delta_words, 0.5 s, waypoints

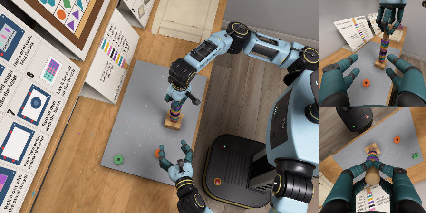R 81 975 424, 0 100 0, -71 0 -70, 0, tips 19 -7 130, 19 8 129, -19 9 130, -19 -9 130. L 61 990 234, -22 37 90, 97 0 24, 63, tips 19 40 131, 19 -39 131, -19 -39 131, -19 40 131. Base. Camera 1264, 1 93 38, 100 -1 0

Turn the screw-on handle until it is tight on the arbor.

R down 1 cw 73t499499500i500498500m500499499r500503499 L left 1 tipaway 0 open 1t500500500i500500500m500500500r500501500 B500500500
